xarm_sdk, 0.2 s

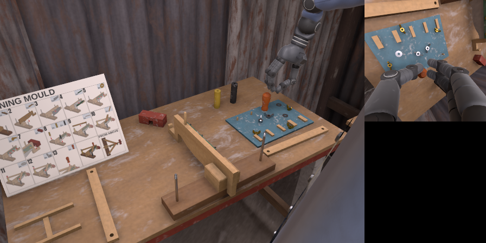R 743 -677 959, 7 42 -90, 46 79 40, 8, tips 0 -16 177, 15 14 178, -15 15 178. Base. Camera 58 247 1593, 67 -45 -59, -58 -82 -3
arm.set_servo_cartesian([742.5, -677.4, 958.6, 155.9, -8.3, 153.3])
arm.set_gripper_position(43)
arm.move_thumb(0.0, -15.8, 176.7)
arm.move_index(15.2, 14.2, 177.9)
arm.move_middle(-15.2, 14.5, 178.0)
base.move(0.0, 0.0, 0.0)

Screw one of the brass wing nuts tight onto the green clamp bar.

arm.set_servo_cartesian([741.1, -687.0, 957.5, 157.9, -8.7, 149.5])
arm.set_gripper_position(42)
arm.move_index(15.2, 14.3, 178.5)
arm.move_middle(-15.2, 14.2, 178.6)
